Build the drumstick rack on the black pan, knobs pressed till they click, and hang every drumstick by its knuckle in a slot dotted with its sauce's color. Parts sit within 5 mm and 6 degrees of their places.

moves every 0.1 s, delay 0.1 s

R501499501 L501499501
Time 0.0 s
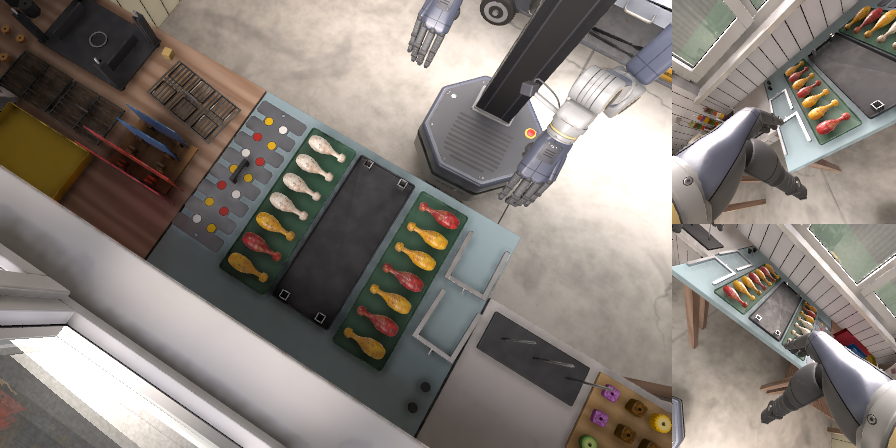C577 R560723408500600500450500413096t515488623i521606624m504606625r487607622l472604602e589734472 L601726326500600500549500587096t515512623i521394624m504394625r487393622l472396602e665726378

hold
Li501500500r500511501l500502501
Li502500500m501500500r500542494l502524507
Li502500500m502500500r502563467l506554496
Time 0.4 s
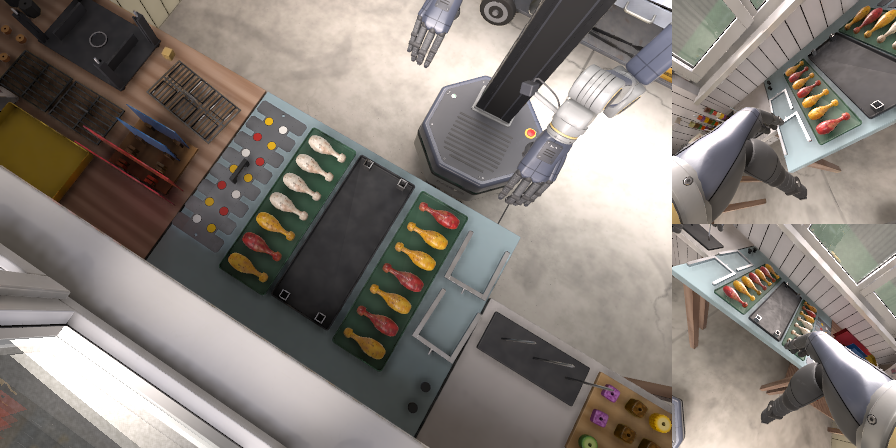C577 R560723408500600500451500413096t515488623i521606624m504606625r487607622l472604602e588734472 L601726327500600500549500587096t515512623i522395624m505394625r487423620l473411608e665726378

Lr503551448l507561468
Ll505539455
Ll501511465
Ll500500486
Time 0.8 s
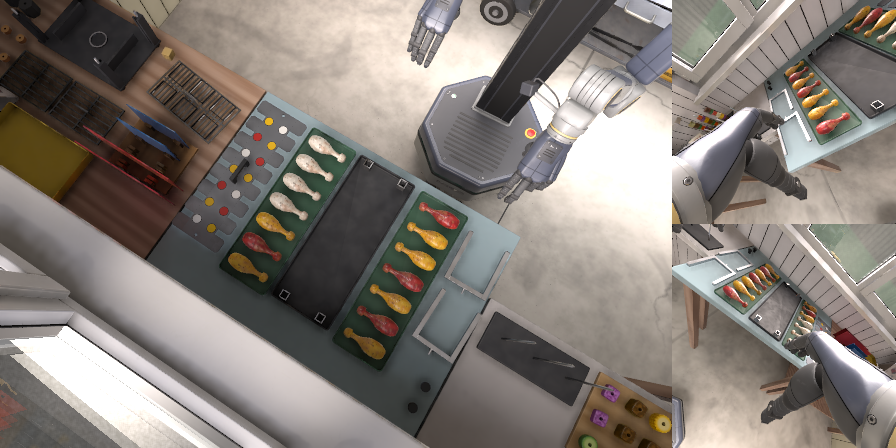C577 R560723409500600500450500413096t515488623i521606624m504606625r487607622l472604602e588734472 L601726327500600500549500587096t515512623i523394624m506394625r490461571l479462566e665726378

Lr500499495l501500495
Ll501499496
Ri501500500r500489501l500498501 Lr500500498l501500498
Ri502500500m501500500r500458494l502476507 Lr500500499l500499499
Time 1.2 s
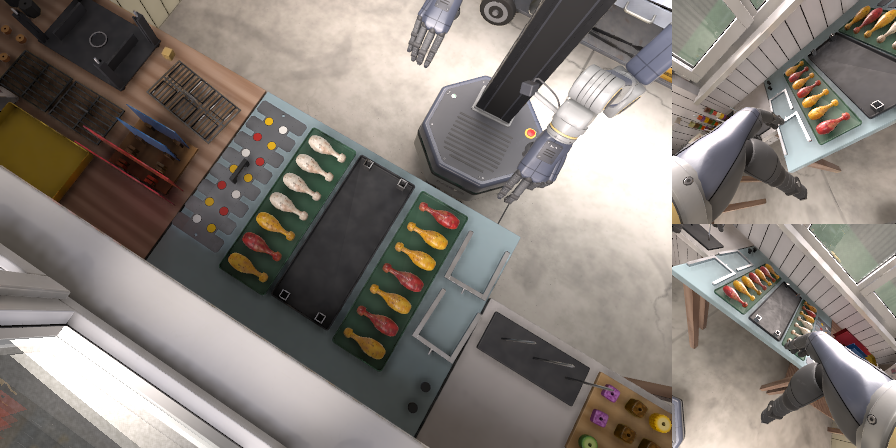C577 R560723409500600500450500413096t515488623i522605624m504606625r487599622l472602603e588734472 L601726327500600500549500587096t515512623i523394624m506394625r490460567l479462560e665726378

Ri502500500m502500500r502437467l506446496
Rm502500500r503449447l507439468
Rr502477457l505461455
Rl501489465
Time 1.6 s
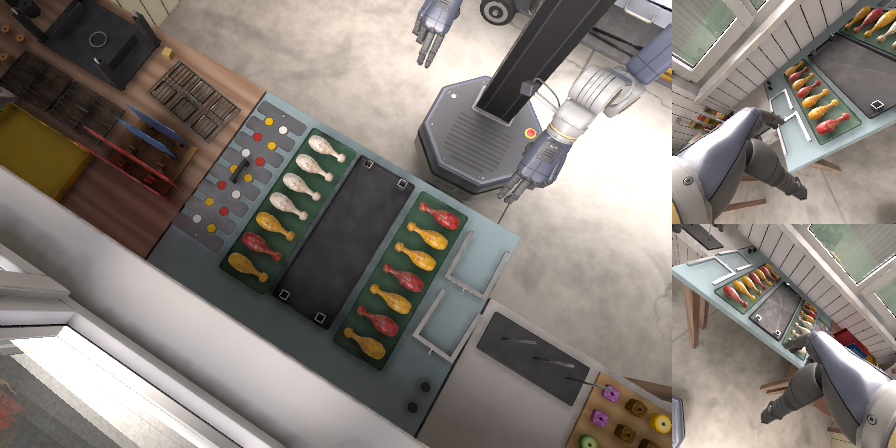C577 R560723409500600500450500413096t515488623i523606624m506606625r490539574l479538577e588734472 L601726327500600500549500587096t515512623i523394624m506394625r490460566l479461560e665726378

Rr500500496l500500486
Rr500500498l501500497
Rr500500498l501500498 L501499500
Rr500500498 L501498498500500501500
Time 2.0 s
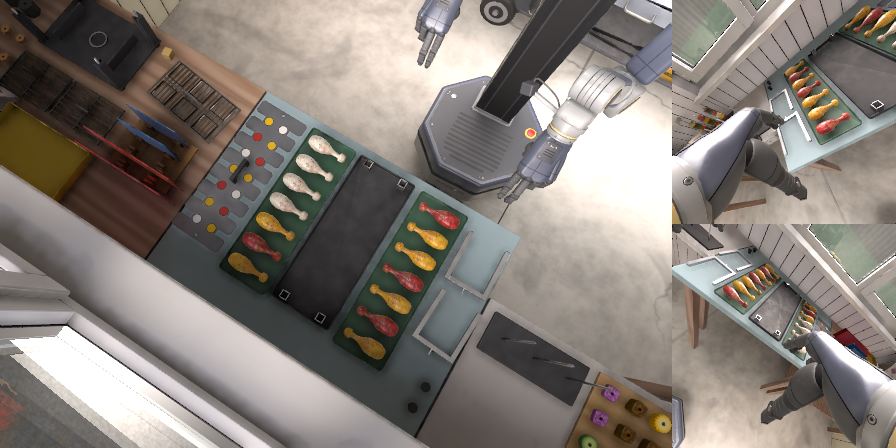C577 R560723409500600500450500413096t515488623i523606624m506606625r490539569l479538562e588734472 L601726326500600500549500587096t515512623i523394624m506394625r490460566l479461560e665726378

Rr500500498 L502495495499500502500
Rr500500498l500500498 L502491492498501503500e504498490
L502487489498501503500e506496484
R502500500 L503485485497501504500e506494483
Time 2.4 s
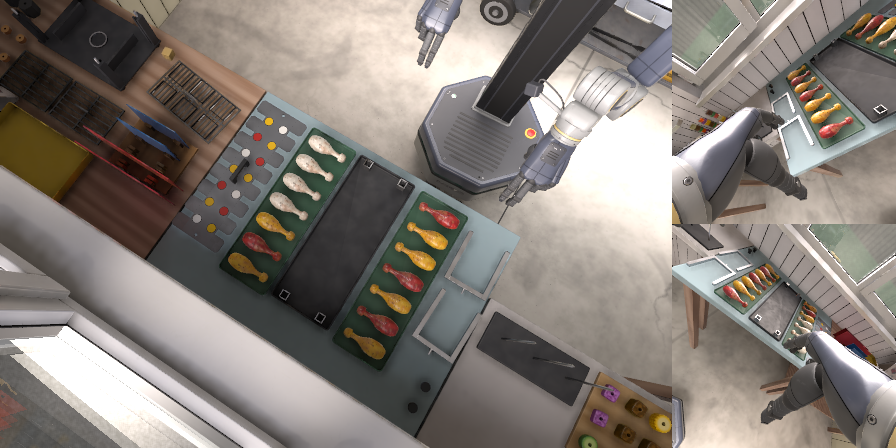C577 R560723409500600500451500413096t515488623i523606624m506606625r490539567l479538560e588734472 L601722323497600498550503586096t515512623i523394624m506394625r490460566l479461560e666725374

Rr500501499l500501499 L504483482496502505500e509494481
L506481481496502505500e511493478
L508480479496502505500e514492476
L511480478495502504500e518491475
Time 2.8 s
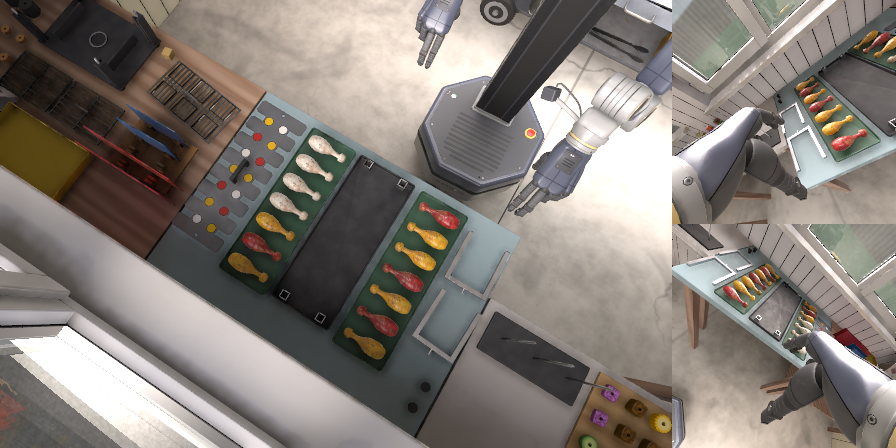C577 R560723408500600500450500413096t515488623i523606624m506606625r490540566l479539559e588734472 L603714314489599492552512584096t515512623i523394624m506394625r490460566l479461560e671722364

L515481477495502503500e523489475
L518482477495502503500e527488475
L522485477496502502500e531488476
L525488478496502501500e535487477
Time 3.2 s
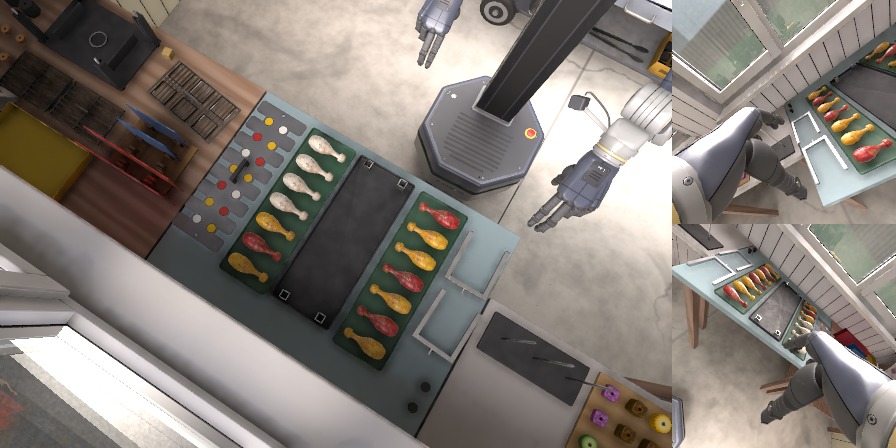C577 R560723408500600500450500413096t515488623i523606624m506606625r490540566l479539559e589734472 L610707303486598485554520582096t515512623i523394624m506394625r490460566l479461560e683717353

L528492480497502500500e538486480
L531496482498501498500e541486484
L534500484499501497500e543485487
L537505486501500497500e545485492
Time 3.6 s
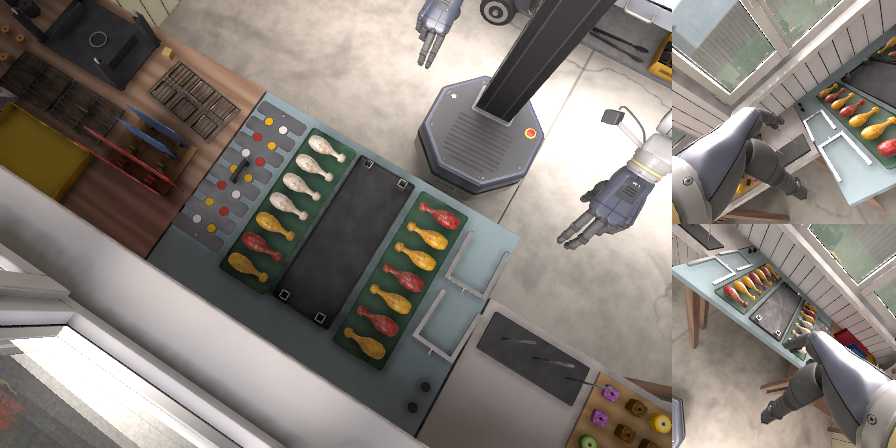C577 R560723408500600500450500413096t515488623i523606624m506606625r490540566l479539559e589734472 L623705294488598482556522580096t515512623i523394624m506394625r490460566l479461560e701711346

L540509488502499497500e545484496
L540511491503499496500e544485500
L540513494504498496500e541485504
L540514497505498497500e538486507
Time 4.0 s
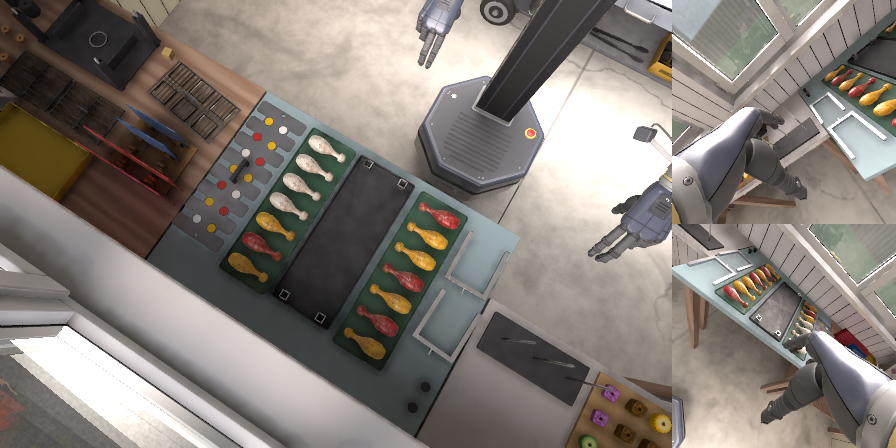C577 R560723408500600500451500413096t515488623i523606624m506606625r490540566l479539559e589734472 L641710290494599486556515582096t515512623i523394624m506394625r490460566l479461560e721704346

L538515500506498497500e535487509
L536515501506497497500e531487509
L532514502505497497500e527488510
L527512504505497498500e522491510
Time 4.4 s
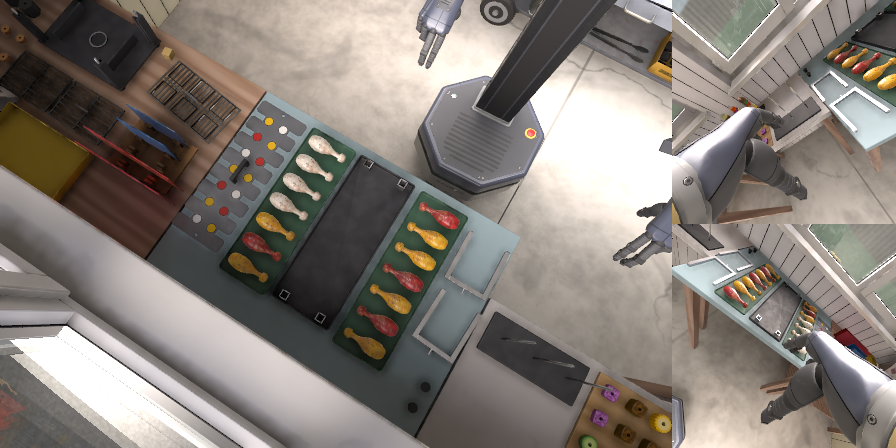C577 R560723408500600500450500413096t515488623i523606624m506606625r490540566l479539559e589734472 L659718290499600496553504585096t515512623i523394624m506394625r490460566l479461560e735699350

L522509504504497499500e518492509
L517507504503498499500e513494507
L512505503502499499500e508496504
L506502502501499499500
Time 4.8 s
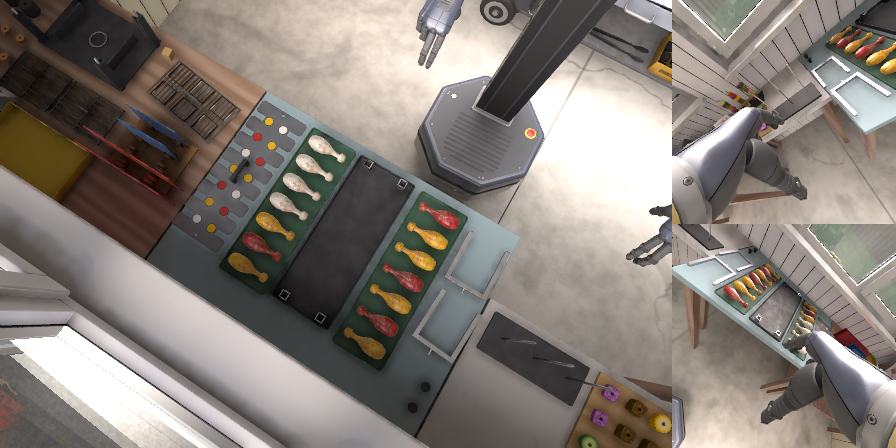C577 R560723408500600500450500413096t515488623i523606624m506606625r490540566l479539559e588734472 L665721291500600500550501586096t515512623i523394624m506394625r490460566l479461560e741696354

hold
hold
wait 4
L500499502
hold
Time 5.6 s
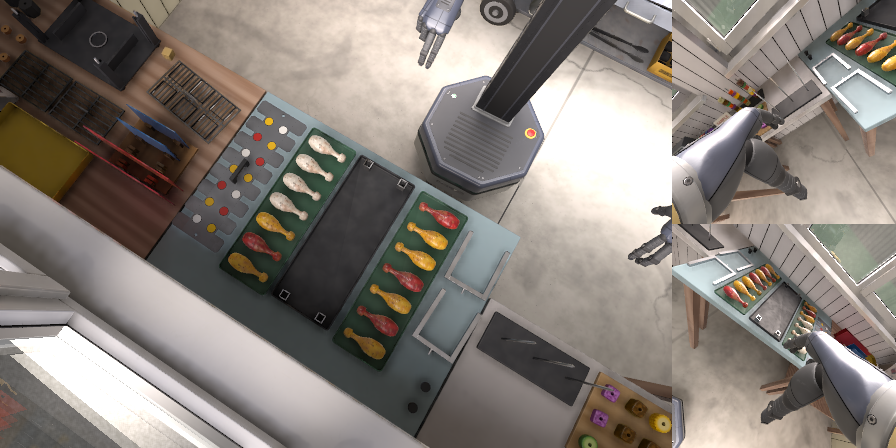C577 R560723408500600500450500413096t515488623i523606624m506606625r490540566l479539559e588734472 L666721291500600500550500587096t515512623i523394624m506394625r490460566l479461560e742696354

hold
R492498496t500502501i500496501m500498500 Lt500498501i500504501m500502500
R483497489t500510501i500486501m500489500 Lt500490501i500514501m500511500
R474495480t500511501i501486501m500488500 Lt500489501i501514501m500512500
R467494474t500512501i501496500m500488500 Lt500488501i501504500m500512500
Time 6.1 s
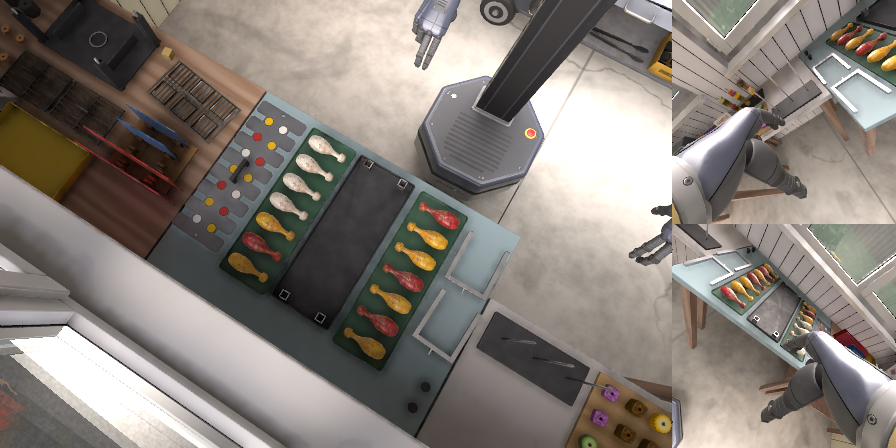C577 R555722405500600500451500413089t515494624i523595626m506600625r490540566l479539559e576730473 L666721292500600500550500587088t515506624i523404626m506401625r490460566l479461560e742696354

R462492470t500505500i500498500m500495500 Lt500495500i500502500m500505500
R461491470t500505501i500497500e459476489 Lt500495501i500503500l500500499
R463491471t501519500i499488500m500492499r500500498l500500498e466477487 Lt500481500i499512500m500508499r500500497l500500498
R466493473t500504500i500499500m500498500r500500499l501500500e473480486 L501499502t500496500i500501500m500502500r500500499l500500499
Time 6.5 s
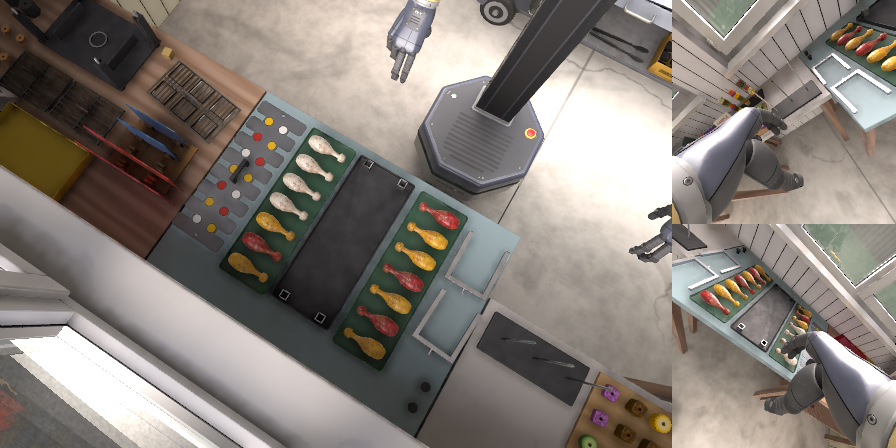C577 R538718391500600501451501413073t515503625i524590626m506592625r490540566l479539559e557720468 L665721291500600500550500587073t515497625i524410626m506408625r490460566l479461560e742696354

R474495480t500516499i500494500m500491499r500500498l500500499 Lt501484499i500506500m500509499r500500498l500500499
R483496487t499490499i500505499m500503500r500500501l500500501 Lt500510499i500495499m500497500r500500501l500500501
R491498495
R497499500i500505500 Li500495500
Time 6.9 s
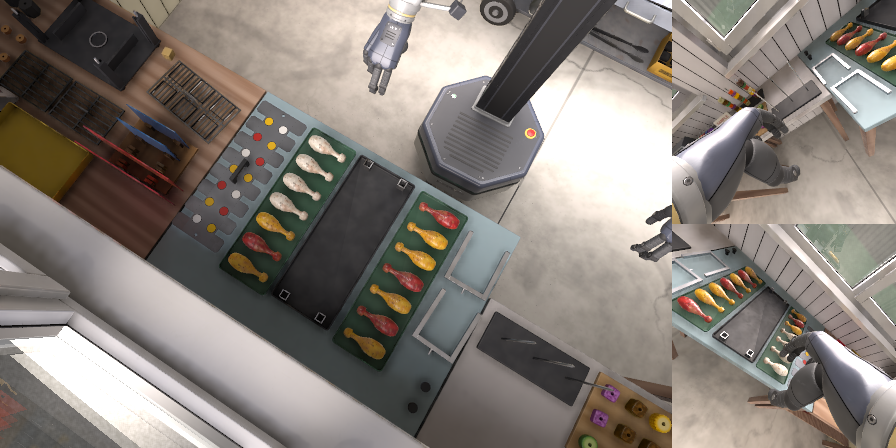C577 R528716382500600500451501413066t515507625i523589625m506589625r490540566l478539559e551715464 L666721292500600500550500587066t515493625i523411625m506412625r490460565l479461559e742696354

Lr500500501
hold
R501500501
hold
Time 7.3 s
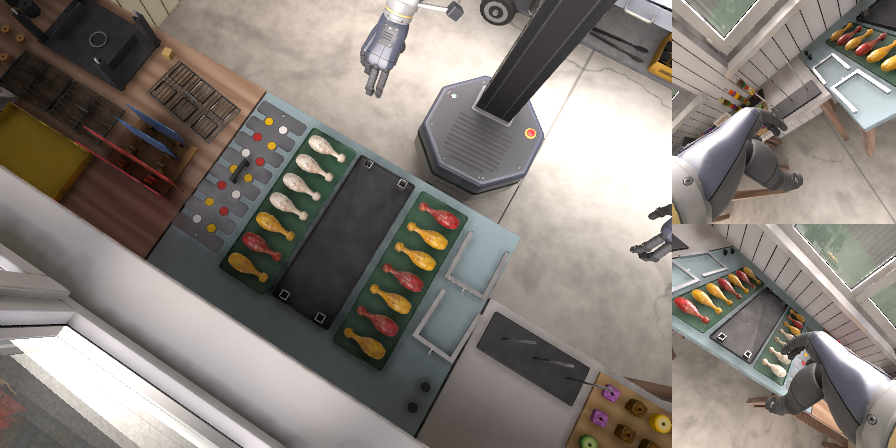C577 R528716382500600500450500413072t515503624i523590626m506590625r490540566l478539559e551715464 L666721292500600500550500587072t515497624i523410626m506410625r490460566l479461560e742696354

R501500501
R501500502
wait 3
R501499501
hold
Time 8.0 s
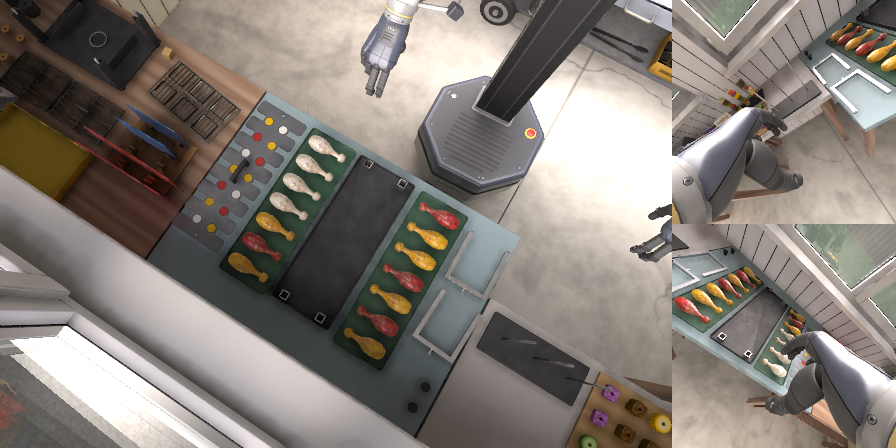C577 R528716383500600500451500413072t515503624i523590626m506590625r490540566l478539559e551715464 L666721292500600500550500587072t515497624i523410626m506410625r490460566l479461560e742696354

Re495501498 Le500502497
R500499501e493503497 Le500504496
Re492503496 L500498501e499505495
Re492503496 Le499505495
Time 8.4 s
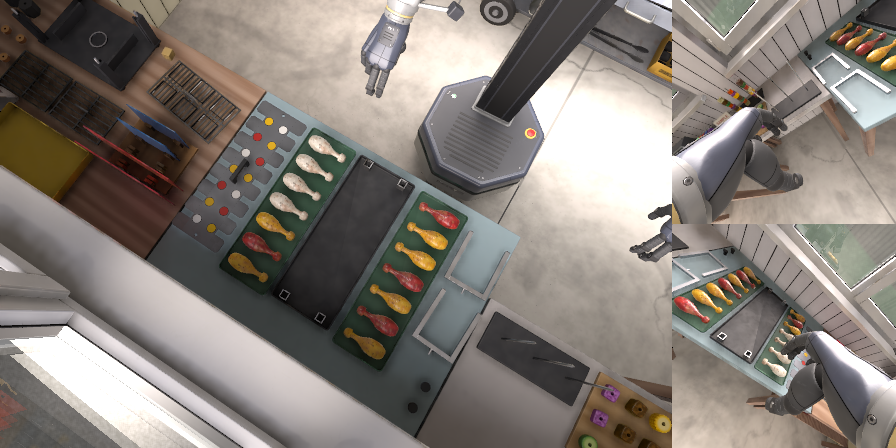C577 R528716383500600500450500413073t515503624i523590626m506590625r490540566l478539559e549716463 L666721292500600500550500587072t515497624i523410626m506410625r490460566l479461560e742697353

Re491504496 Le499506495
Re490505495 Le500506494
Re490506494 Le499506493
Re489505493 Le499508493
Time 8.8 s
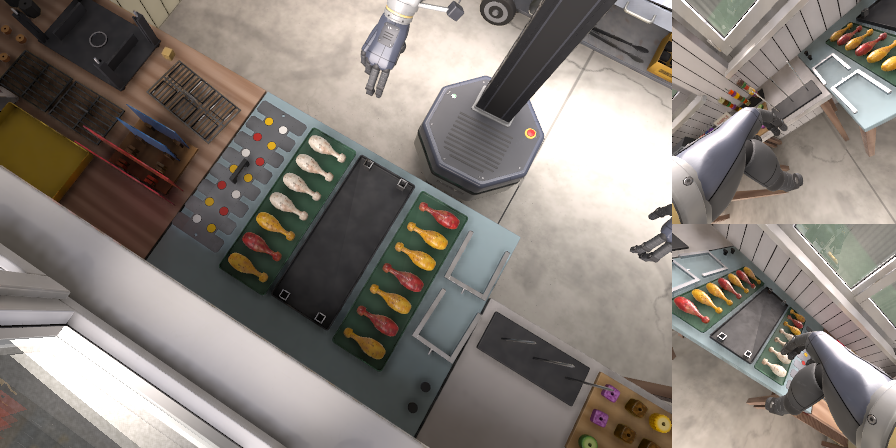C577 R528716383500600500450500413073t515503624i523590626m506590625r490540566l478539559e545719461 L666721292500600500550500587072t515497624i523410626m506410625r490460566l479461560e742700351

Re489505493 Le498508493
Re489505493 Le498508493
Re490505493 Le498507493
Re490505493 Le498507493
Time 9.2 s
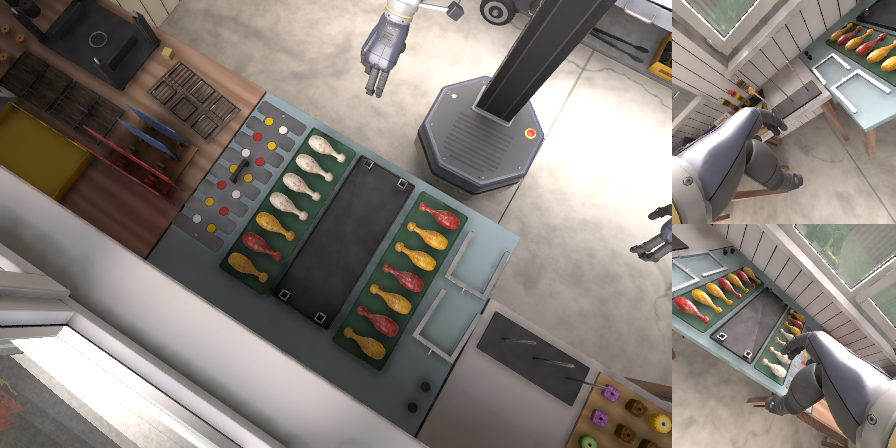C577 R528716383500600500451500413073t515503624i523590626m506590625r490540566l478539559e541721459 L666721292500600500550500587072t515497624i523410626m506410625r490460566l479461560e741704348

Re490505493 Le498508493
Re491505492 Le497508493
Re492504492 Le497507494
Re492504493 Le497507495
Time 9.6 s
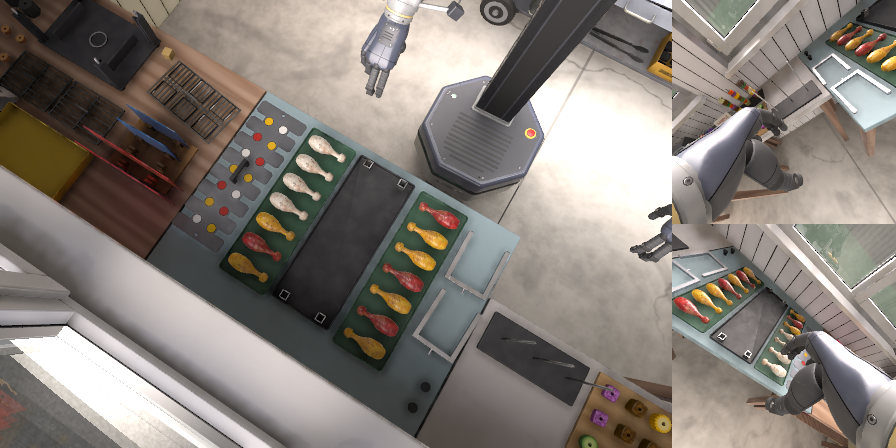C577 R528716383500600500451500413073t515503624i523590626m506590625r490540566l478539559e537724456 L666721292500600500550500587072t515497624i523410626m506410625r490460566l479461560e740707345

Re493504494 Le497507495
Re494503494 Le497506495
Re495503495 Le497506496
Re496503496 L501500501e498505497
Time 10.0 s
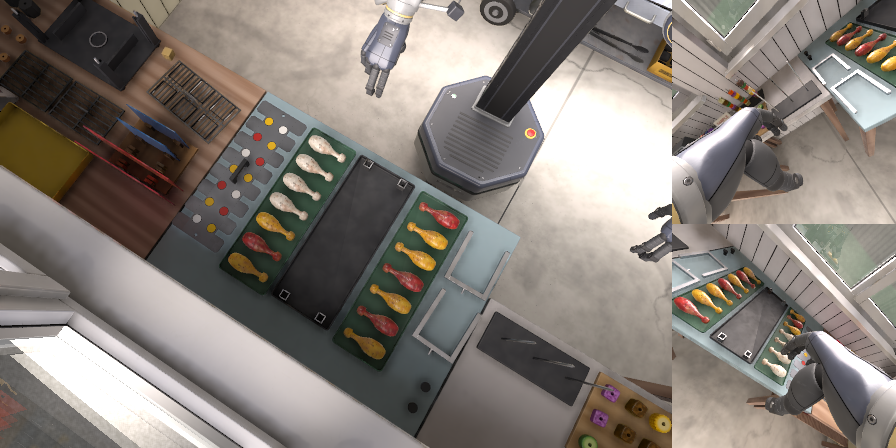C577 R528716383500600500451500413073t515503624i523590626m506590625r490540566l478539559e534725453 L666721292500600500550500587072t515497624i523410626m506410625r490460566l479461560e739710343

Re497502496 Le498504498
hold
Re499502498 Le498502498
R501501501
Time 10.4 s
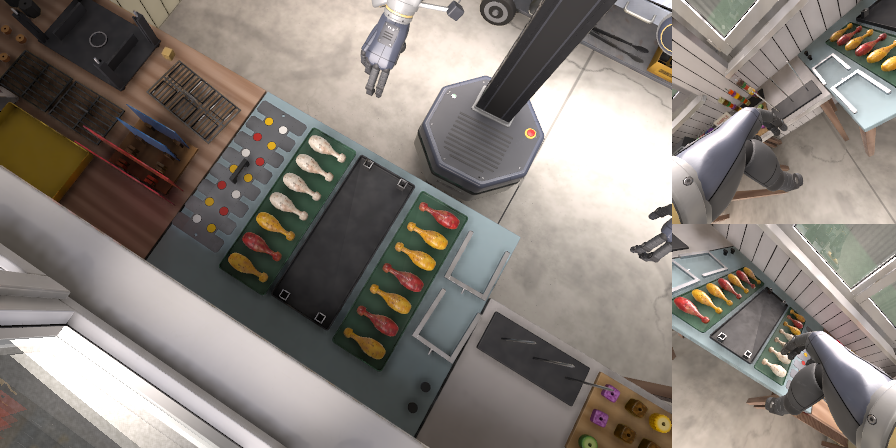C577 R528716383500600500451500413073t515503624i523590626m506590625r490540566l478539559e533726452 L666721292500600500550500587072t515497624i523410626m506410625r490460566l479461560e739711343

hold
hold
hold
B501499500
B506496500
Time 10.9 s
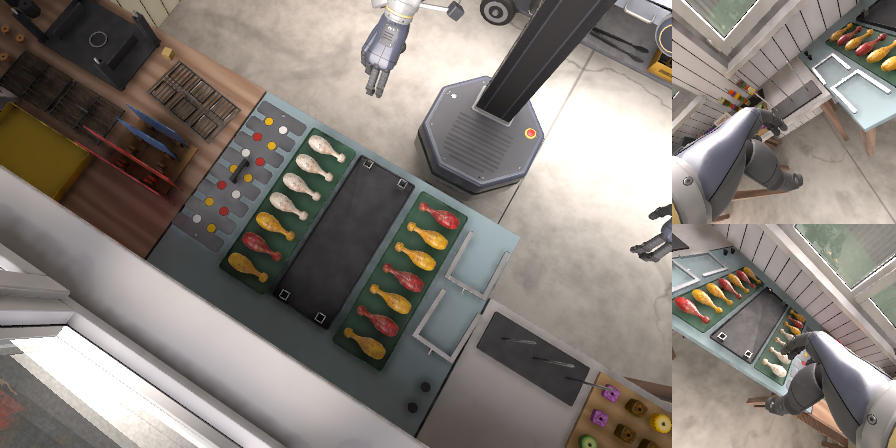C577 R528716383500600500451500413073t515503624i523590626m506590625r490540566l478539559e533726452 L666721292500600500550500587072t515497624i523410626m506410625r490460566l479461560e739711342

B514490499
B523483498
B531477497
B537473497
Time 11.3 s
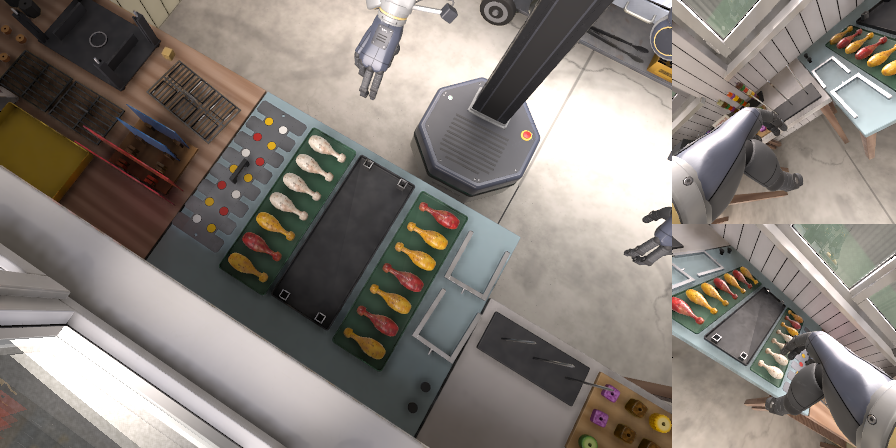C577 R520716379500600500450500413073t515503624i523590626m506590625r490540566l478539559e522726448 L657721288500600500550500587072t515497624i523410626m506410625r490460566l479461560e727712337

B543469497
B547466497
B550463496
B552462496
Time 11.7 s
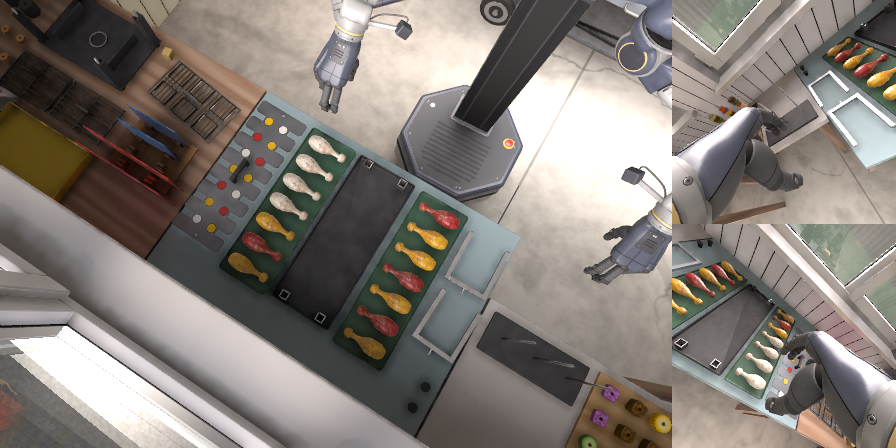C577 R497716371500600500449500414073t515503624i523590626m506590625r490540566l478539559e499726439 L633721278500600500551500586072t515497624i523410626m506410625r490460566l479461560e703712326

B553461496
B553462496
B551463496
B547466497
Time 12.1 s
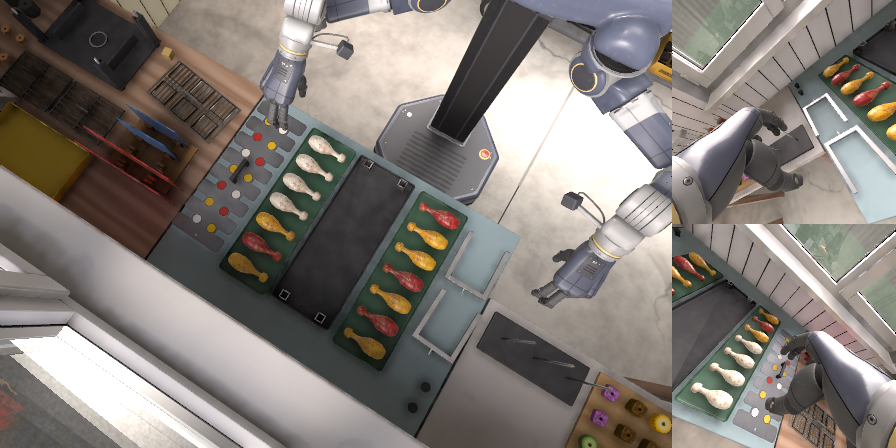C577 R465717360500600500448500415073t515503624i523590626m506590625r490540566l478539559e473726429 L600721265500600500552500585072t515497624i523410626m506410625r490460566l479461560e675712314

B542469497
B537473497
B531477497
R502498501 B524483498
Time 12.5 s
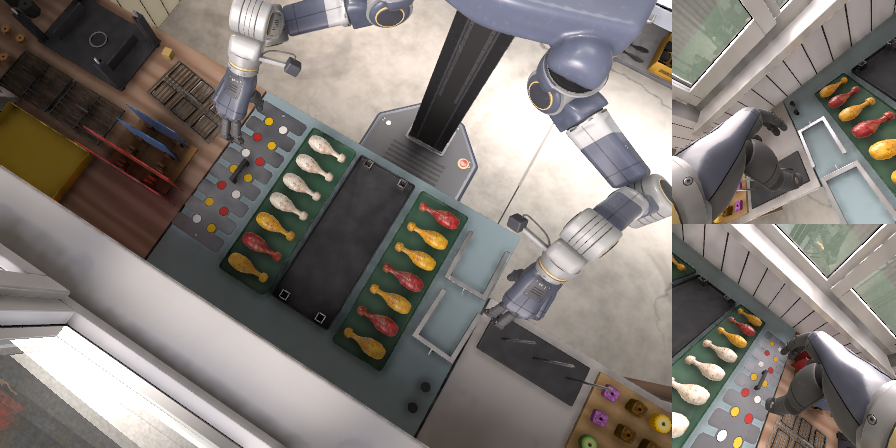C577 R447717354500600500447500415073t515503624i523590626m506590625r490540566l478539559e453726423 L581721258500600500553500585072t515497624i523410626m506410625r490460566l479461560e655711305

B516489499
B507495500
L504500501
hold
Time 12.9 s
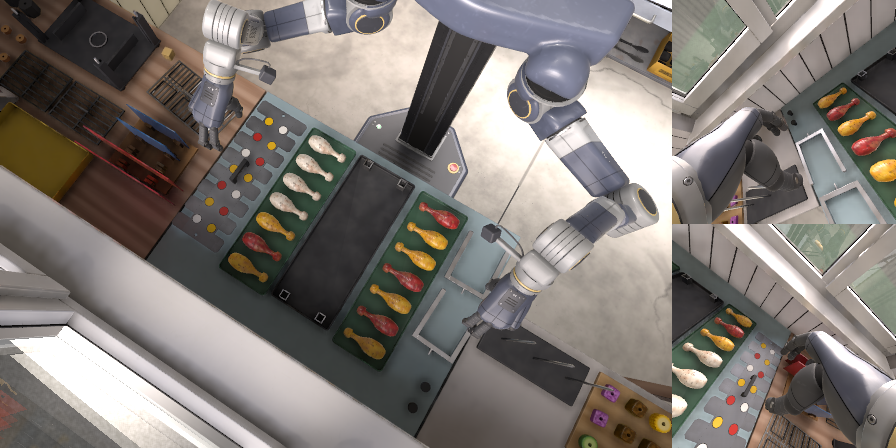C577 R440717351500600500447500415073t515503624i523590626m506590625r490540566l478539559e448726421 L574721255501600500553500585072t515497624i523410626m506410625r490460566l479461560e650712303

hold
hold
hold
hold
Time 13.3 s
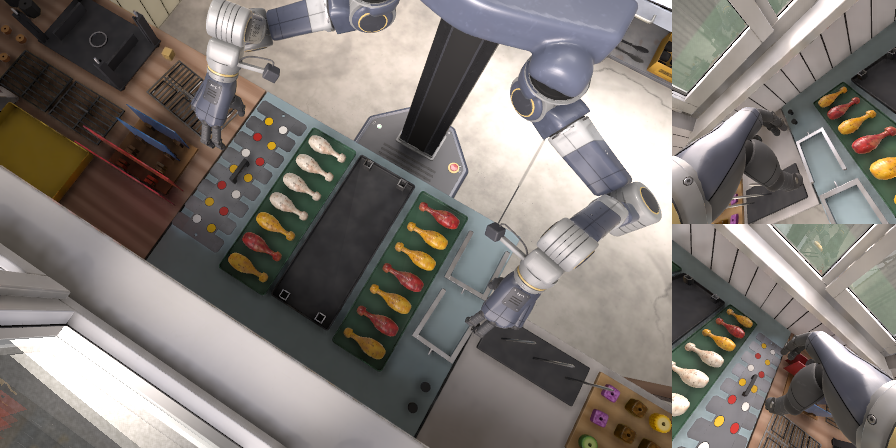C577 R441716351500600500447500415073t515503624i523590626m506590625r490540566l478539559e449726421 L575721255500600500553500585072t515497624i523410626m506410625r490460566l479461560e650712303

hold
hold
hold
L499507496t500497500i500501500m500502500
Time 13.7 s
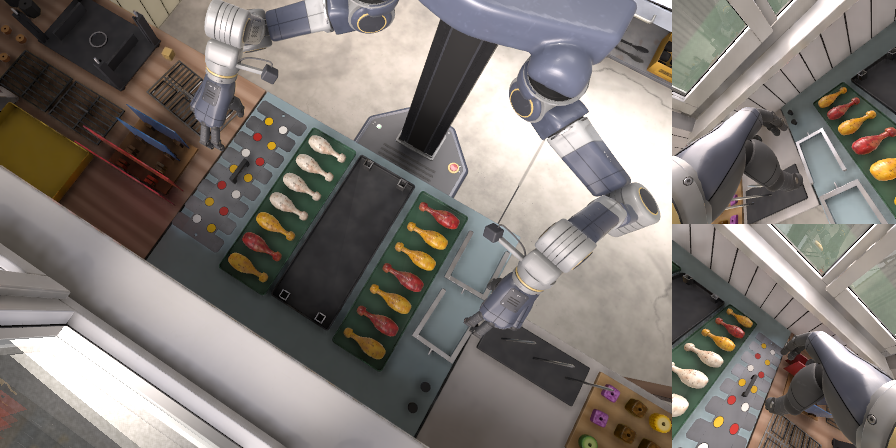C577 R441716351500600500447500415073t515503624i523590626m506590625r490540566l478539559e448726421 L575721255500600500553500585072t515497624i523410626m506410625r490460566l479461560e650712303

L498517491t500489500i500509500m500510500
L498527485500501500500t500487500i500511500m500512500
L498535480t500488500i500511500m500512500
L497540477500502500500t500490500i500511500m500509500e495520502
